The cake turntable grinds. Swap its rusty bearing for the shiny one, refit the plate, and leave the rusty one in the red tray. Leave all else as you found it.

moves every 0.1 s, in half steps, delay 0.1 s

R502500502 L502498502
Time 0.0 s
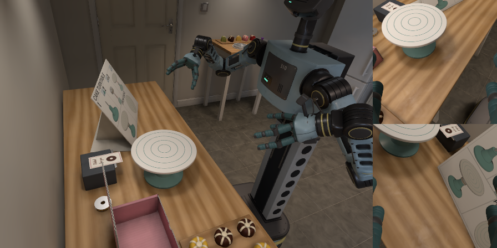C534 R505605501456554429411463527112t519434631i519566631m481566631r481434631e568621587 L567595391427550546554502584112t519566631i519434631m481434631r481566631e655625384

B501498505
B504495516
L502500502 B508489532
R500500502 B512484547
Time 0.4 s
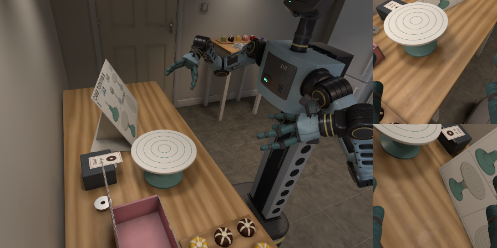C534 R502605497459555427410463522112t519434631i519566631m481566631r481434631e562621586 L571595390425550543550502586112t519566631i519434631m481434631r481566631e658625386

B515481558
B517479565
B518477569
B517478569
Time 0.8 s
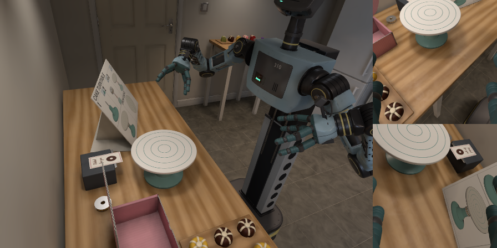C534 R494606479474555420407463505112t519434631i519566631m481566631r481434631e535621577 L581595387418550527533502594112t519566631i519434631m481434631r481566631e668625400

B516480564
B514482555
B511486543
B507491528
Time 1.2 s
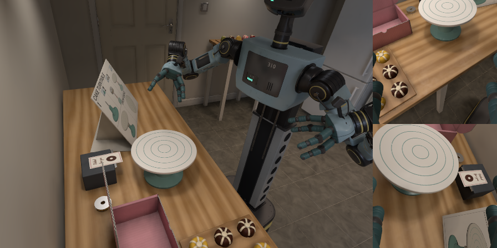C534 R489606461488555417408463489112t519434631i519566631m481566631r481434631e514621565 L591595386415550513516502599112t519566631i519434631m481434631r481566631e674625413

B503496512
hold
hold
hold
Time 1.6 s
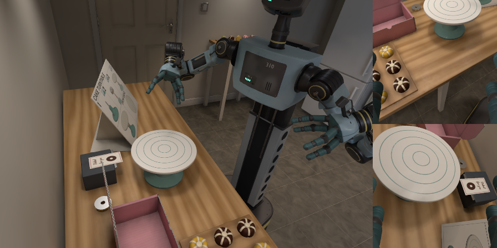C534 R490605459490555417408463487112t519434631i519566631m481566631r481434631e511621564 L593595385414550511514502599112t519566631i519434631m481434631r481566631e675625415

hold
hold
hold
R502498502
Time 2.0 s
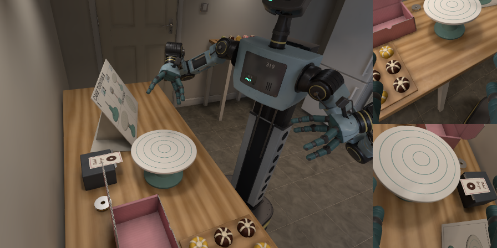C534 R489606459490555417408463487112t519434631i519566631m481566631r481434631e511621564 L592595385414550511514502599112t519566631i519434631m481434631r481566631e675625415

hold
hold
hold
R498496484504506496500t500504500i500496500m500496500r500504500 L488506501508496501500t500495500i500505500m500505500r500495500
R494494465511512491500t500512500i500488500m500488500r500512500 L476512499518492500500t500488500i500512500m500512500r500488500
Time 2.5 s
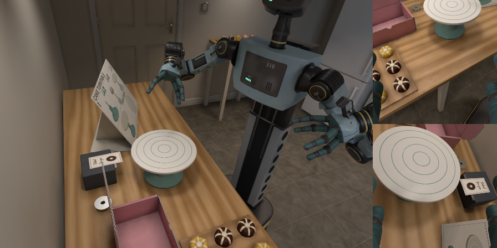C534 R489605459490555417408463487112t519434631i519566631m481566631r481434631e511621564 L592595385414550511514502599112t519566631i519434631m481434631r481566631e675625415

R489492442516520486500t500512500 L460520499530488500500t500488500i500512500m500512500r500488500
R486490428520526482500t500511500i500489500m500489500r500511500 L450524496540484501500t500489500i500511500m500511500r500489500
R487488418523530479500t500511500i500490500m500490500r500510500 L442528499544482501500t500489500i500511500m500511500r500489500
R490484416525532479500t500511500i500489500m500489500r500511500 L437530501546480501500t500489500i500511500m500511500r500489500
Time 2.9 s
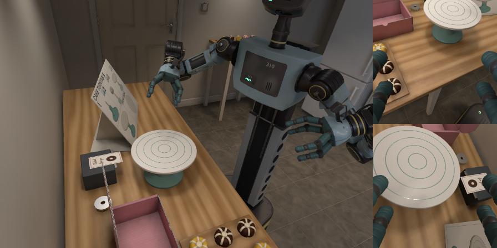C534 R487605451487562422405471493090t519447631i519554632m481554632r481446632e505618553 L587598385414549514509488599090t519553631i519446631m481446631r481554631e675624414

R494482417527532479500t500511500i500489500m500489500r500511500e470460360 L435532504546480501500t500489500i500511500m500511500r500489500
R497480419527532479500t500504500i500491500m500491500r500509500 L435534506546480501500t500500499i500505500m500505500r500496500
R501480422527532479500t500503500i500497500m500497500r500504500 L434534510548480502500t500492499i500513499m500513499r500487499
R503478422527534479500t500500499r500500499 L432534512548478502500t500496500i500504500m500504500r500496500
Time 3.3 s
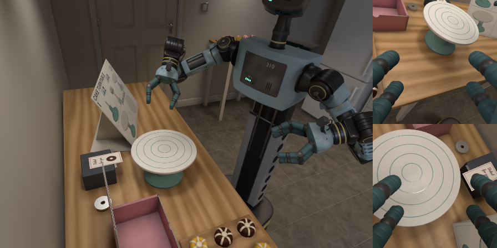C534 R485603436482576437402484509065t519459631i519541632m481541632r481459632e498610526 L574604385412544517497460591068t519542631i519458631m481458631r481542631e674624412

R507478424527534479500t500507499i500492499m500492499r500508499e501424387 L432532516548478502500i500503500m500503500r500496500
R509476425525532479500t500501500i500498500m500498500r500502500e506414396 L431532518546480501500
R512476429525532479500t500506500i500490499m500490499r500510499e513408405 L433532520546480501500
R514474433522530480500t500498500i500502500m500502500r500498500e522410412 L435532523546480499500
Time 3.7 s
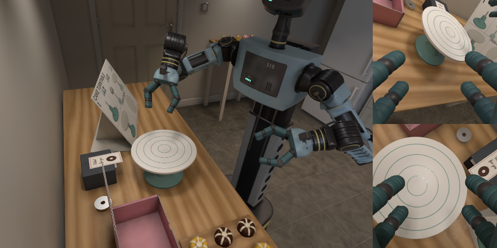C534 R486600423482587453403494525058t519463631i519537631m481537631r481463631e499597508 L563610387410539518488437576058t519537631i519463631m481463631r481537631e672624410

R515476443520526482500e529420423 L435530525546480501500
R513480457516522486500 L436530527548480502500
R509486475 L438528527548480502500
R505492489 L442526529548480502500
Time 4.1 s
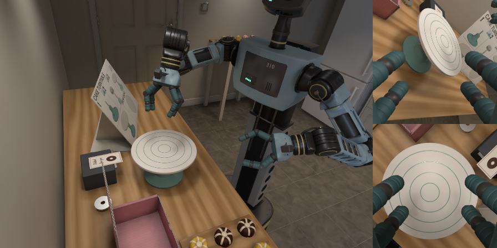C534 R488597414485593465407499537060t519462631i519538631m481538631r481462631e502587498 L553614390408535517481421558058t519537631i519463631m481463631r481537631e669625409

R502496498 L444524530546480501500
L446524530546480499500
L448522530546480499500
R502500502500500500500 L452520529544480501500
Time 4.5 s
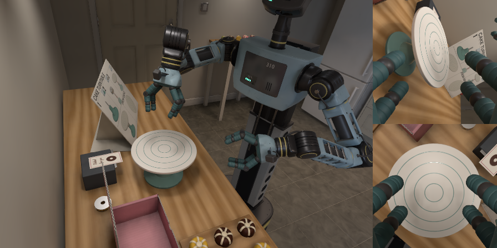C534 R488596413486593467408500540061t519461631i519539631m481539631r481461631e504584496 L544619394406530516476408532058t519537631i519463631m481463631r481537631e664629409

L461516524538484500500
L469512521530486502500
L482508514520492500500
hold
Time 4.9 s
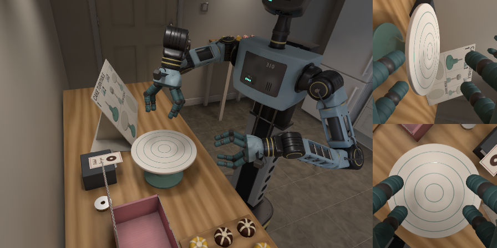C534 R489596413486593467408500540061t519461631i519539631m481539631r481461631e504584496 L536622398404526512475403506058t519537631i519463631m481463631r481537631e657635413

hold
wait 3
R500498504
R499498506 L502498504
hold
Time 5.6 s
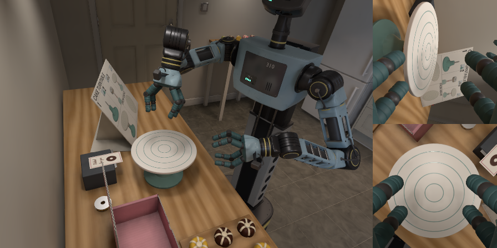C534 R489596413486593467408500540061t519461631i519539631m481539631r481461631e504584496 L536622398404526512475403503058t519537631i519463631m481463631r481537631e657635413

L502498504
R502498504
hold
hold
L489518511501506506500
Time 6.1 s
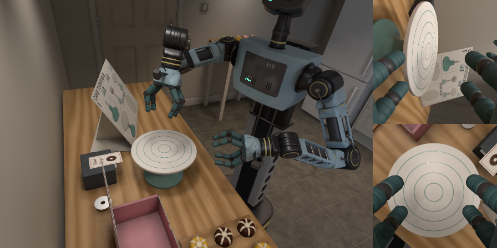C534 R488596413486593467408500540061t519461631i519539631m481539631r481461631e504584496 L536622398404526512475403503058t519537631i519463631m481463631r481537631e657635413

L474540517504512515500
L457566525505522525500
L444584530506526531500e441538539
L427590536506526531500e412546550
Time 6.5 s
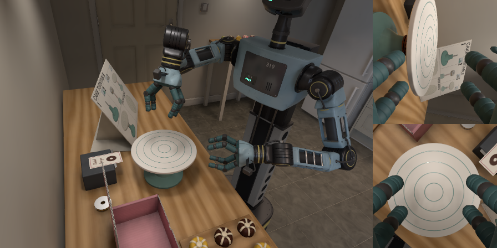C534 R489596413486593467408500540061t519461631i519539631m481539631r481461631e504584496 L531629401404517521483401503058t519537631i519463631m481463631r481537631e655637415

L412586542507524529500
L402564547504518521500
L398542548503510512500
L413524540
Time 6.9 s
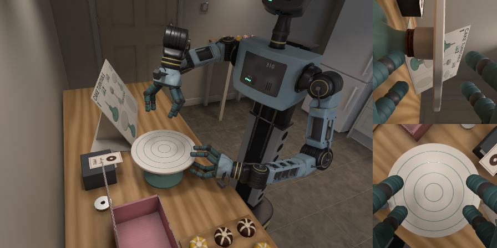C534 R488596413486593467408500540061t519461631i519539631m481539631r481461631e504584496 L517642407406501533499400500058t519537631i519463631m481463631r481537631e640644422

L430514530
L447510522
L460508517
L475504511
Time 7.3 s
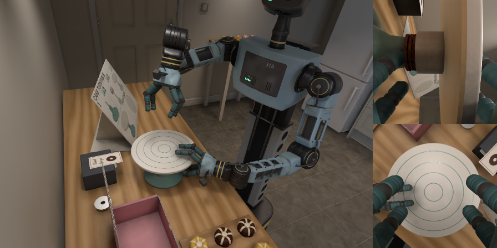C534 R488596413486593467408500540061t519461631i519539631m481539631r481461631e504584496 L504645413406500534500400499058t519537631i519463631m481463631r481537631e626644425

L487502507
hold
hold
hold
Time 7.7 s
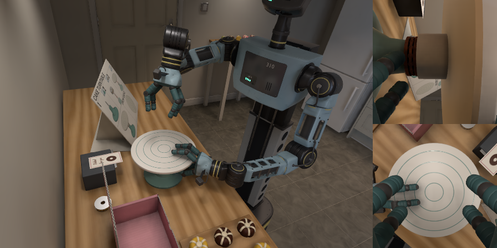C534 R489596413486593467408500540061t519461631i519539631m481539631r481461631e504584496 L503646413406500534500400500058t519537631i519463631m481463631r481537631e625644425

hold
Li500514500m500514500
hold
Li500518497m500518497
Lt500494500i500518496m500518496r500494500
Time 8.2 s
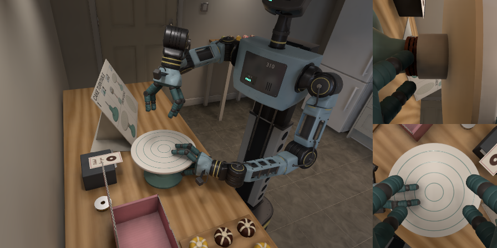C534 R489596413486593467408500540061t519461631i519539631m481539631r481461631e504584496 L503646413406500534500400500045t519537631i519476631m481476631r481537631e625644424

Lt500490499i500517494m500517494r500491499
Lt500487499i500517494m500517494r500488499
Lt500490499i500516492m500516492r500490498
Lt500493499i500515491m500515491
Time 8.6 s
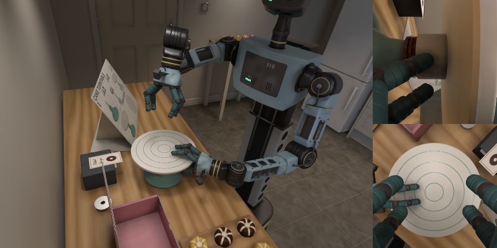C534 R489596413486593467408500540061t519461631i519539631m481539631r481461631e504584496 L502645413406500534500400500017t519529631i519496624m481496624r481529631e625644424

Lt500497500i500515490m500515490r500496499
hold
hold
Lt500504500i500511489m500511489r500504501
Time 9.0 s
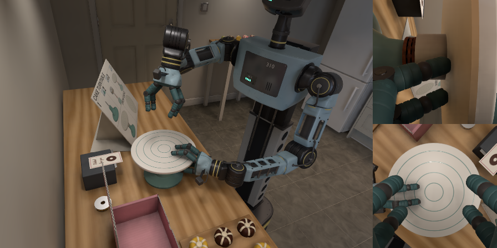C534 R488596413486593467408500540061t519461631i519539631m481539631r481461631e504584496 L502645413406500534500400500006t519530631i519507617m481507617r481530631e625644425

Lt500507499i500512488m500512488r500506501
Lt500508499i500511489m500511489r500508501
Li500509491m500509491
Lt500501500i500508492m500508492r500501500
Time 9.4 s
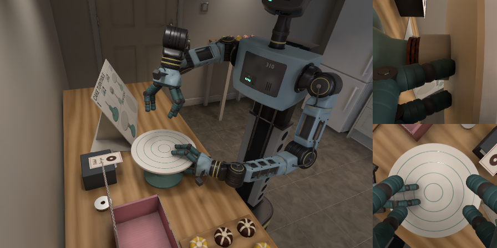C534 R488596413486593467408500540061t519461631i519539631m481539631r481461631e504584496 L502646413406501534499400500011t519538630i519511614m481511614r481538632e625644424

Lt500494501r500496500
hold
hold
hold
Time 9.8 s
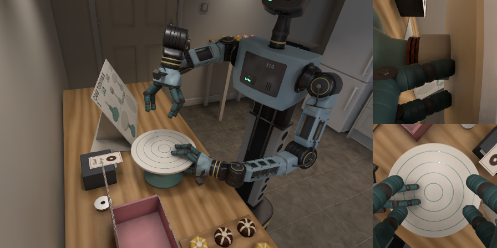C534 R488596413486593467408500540061t519461631i519539631m481539631r481461631e504584496 L502646413406501534499400500007t519534631i519511614m481511614r481535632e625644424

hold
L502482502
L502468502
L502448502500500504500
L504434502
L514412498500498504500r500497499
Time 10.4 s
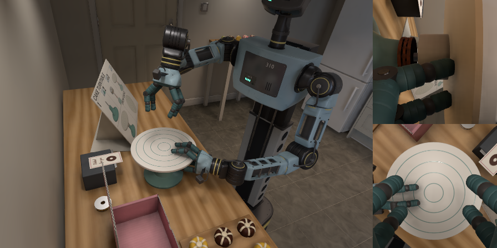C534 R488596413486593467408500540061t519461631i519539631m481539631r481461631e504584496 L503641413406501534499400500007t519533631i519511614m481511614r481535632e626643422

L531402490500496504500r500495499
L566418471500490504500r500494498e557496480
L598444455502486504500r500494499
L621466444502482504500i500507493
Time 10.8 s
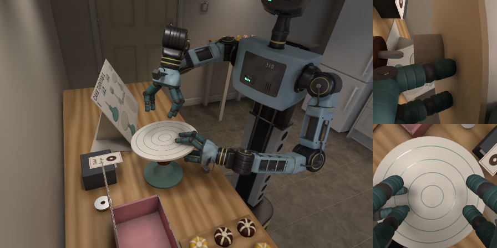C534 R488596413486593467408500540061t519461631i519539631m481539631r481461631e504584496 L507629411405501532499400501006t519533631i519511613m481511613r481532631e631642418

L630478441502482504500r500497501
L632482439500482504500
R501502506 L630484439500480502500
R504516517500498500500 L628484441500480502500
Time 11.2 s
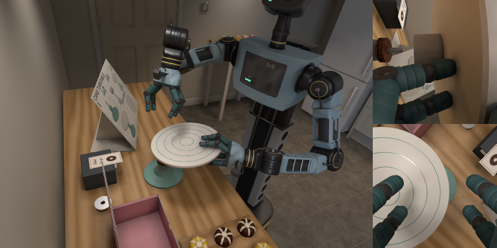C534 R489596413486593467408500540061t519461631i519539631m481539631r481461631e504584496 L527625401402500522500400500006t519533631i519511613m481511613r481532631e650641419

R511534529500496500500e483526528 L623484444500482502500e583484550
R517556544502492500500e474538547 L607486450500484504500e562488552
R520574555504490498500 L585490462500486504500
R520590555504488498500 L555494476
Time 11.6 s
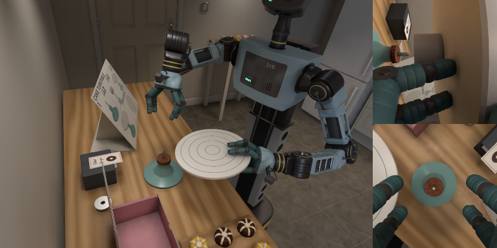C534 R490600416486593467408500538061t519461631i519539631m481539631r481461631e501588500 L547623391401500512500400500006t519533631i519511613m481511613r481532631e665637426

R517602546504490496500
R511604527502492498500
R505602511502494498500 L504498498
R500586498502496498500
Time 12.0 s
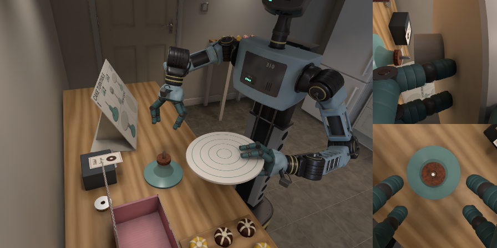C534 R492618423489594468406500533061t519461631i519539631m481539631r481461631e499600511 L554622387400500508500400501006t519533631i519511613m481511613r481532631e669636429

R499568492
R499542494
hold
hold
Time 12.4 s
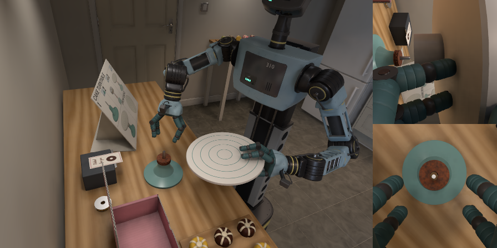C534 R492629422490595469405500531061t519461631i519539631m481539631r481461631e500603511 L554622387400500508500400501006t519533631i519511613m481511613r481532631e669636429

hold
hold
R499518494t500503500i500496500m500496500r500504500 L500494504501500506500
R497540488t500507500i500490499m500490499r500510499 L502494504501500510500
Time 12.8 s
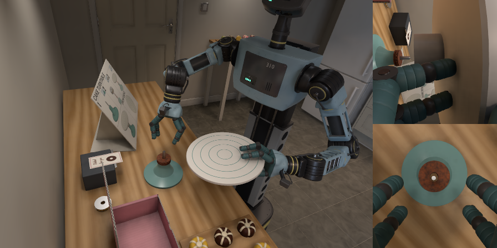C534 R492630422490595469405500531061t519461631i519539631m481539631r481461631e500603511 L554622387400500508500400501006t519533631i519511613m481511613r481532631e669636429

R496566481t500503500i500497500m500497500r500503500 L502492504500500514500
R494582481t500509499i500488498m500488498r500512498e519532490 L502490502500500518500
R496582485498498502500t500499500i500502500m500502500r500498500 L500488502502500518500
R499572492 L500488504502500518500
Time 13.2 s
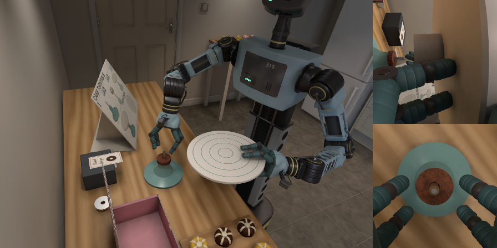C534 R491642418490595469405500531044t519469630i519530630m481530630r481471630e502608510 L554621387401491507509400500006t519533631i519511613m481511613r481532631e666639433

R500558498 L502490504502500516500
R502544502 L502492504500500514500
R500526502
hold
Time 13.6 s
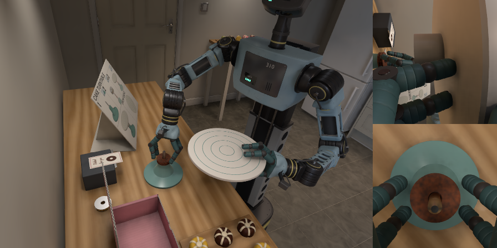C534 R491651417490594469405500531053t519465631i519535631m481535631r481466631e504611510 L554620387401485507515401499006t519533631i519511613m481511613r481532631e663641436

hold
R502500504
hold
R502498504
Rt500505500i500495500m500495500r500505500
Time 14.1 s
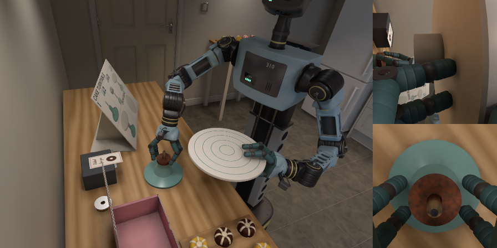C534 R491651417490594469405500531053t519465631i519535631m481535631r481465631e504611510 L554620387402484507516401499006t519533631i519511613m481511613r481532631e663641436

hold
Rt500505500i500495500m500495500
Rt500505500i500495500m500495500r500505500
Rt500505500i500495500m500495500
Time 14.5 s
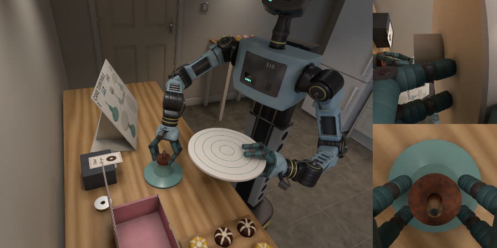C534 R491651417490594469405500531041t519472631i519529631m481529631r481471631e504611510 L554620387402484507516401499006t519533631i519511613m481511613r481532631e663641436

Rt500505500i500495500m500495500r500504500
Rt500502500
Rt500509498i500486497m500486497r500514497
Rt500515495i500477492m500476492r500523493
Rt500517494i500474490m500473490r500526491
R502490502
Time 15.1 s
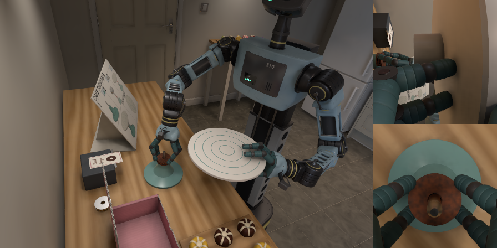C534 R491651417490594469405500531035t519475630i519526631m481526631r481473631e504611510 L554620387402484507516401499006t519533631i519511613m481511613r481532631e663641436

R502478504i500475491m500475491
R502462504
R502452504
R502436504500502498500
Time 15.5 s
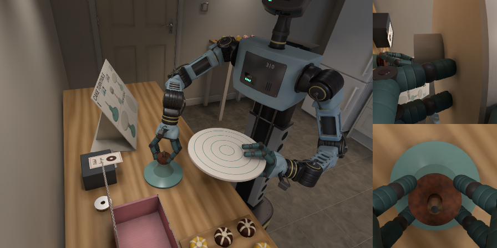C534 R491648417490594468405500530035t519475630i519526631m481526631r481473631e503609510 L554620387402484507516401499006t519533631i519511613m481511613r481532631e663641436

R501416506
R497406524500506498500
R489408555500514500500
R482426586500524502500e476492554
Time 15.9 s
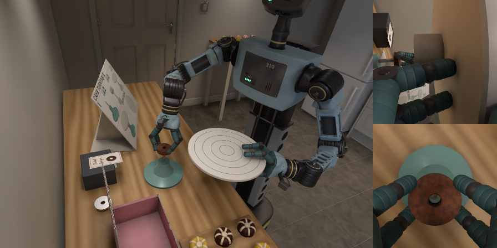C534 R491635419490594469405501533034t519475630i519526631m481526631r481474631e500604511 L554620387402484507516401499006t519533631i519511613m481511613r481532631e663641436

R475446612498530502500e475506578
R471462624498534502500
R471470625498536502500
R475474614498532502500
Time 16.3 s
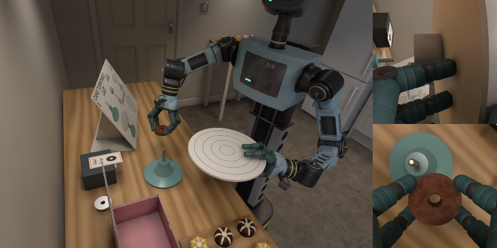C534 R487627433485594469411500545034t519475630i519526631m481526631r481474631e497605521 L554620387402484508516401499006t519533631i519511613m481511613r481532631e663641436

R481480596500528500500
R486486571500520500500
R493492541
hold
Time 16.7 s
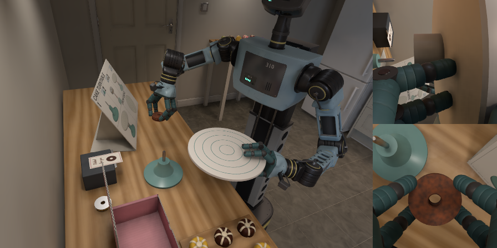C534 R483623450479593471420500560034t519475630i519526631m481526631r481474631e495605536 L554620387402484508516401499006t519533631i519511613m481511613r481532631e663641436

R501498508
hold
hold
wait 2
B500497498
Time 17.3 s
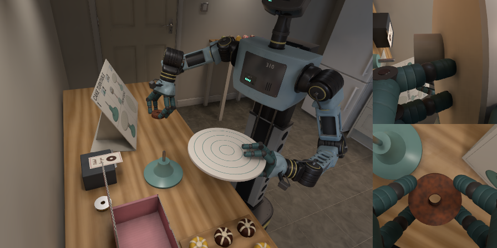C534 R483623452479593472421500561034t519475630i519526631m481526631r481474631e495605536 L554620387402484507516401499006t519533631i519511613m481511613r481532631e663641436

B500489492
B500478484
B500466476
B500456469
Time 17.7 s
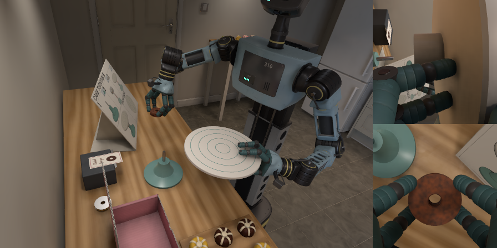C534 R480623457477594473422500563034t519475630i519526631m481526631r481474631e493605543 L549620391402484510516401498006t519533631i519511613m481511613r481532631e658641438

B500447463
B500442459
B499438457
B499437456
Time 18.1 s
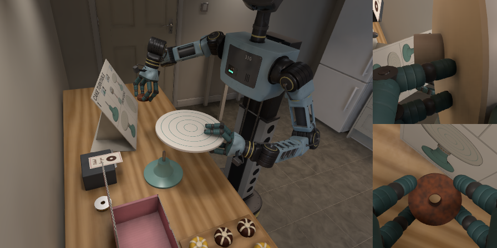C534 R458623495475594475431500572034t519475630i519526631m481526631r481474631e482605582 L519620421404484522515401497006t519533631i519511613m481511613r481532631e631641455

B499438456
B499441458
B499447462
B500455468
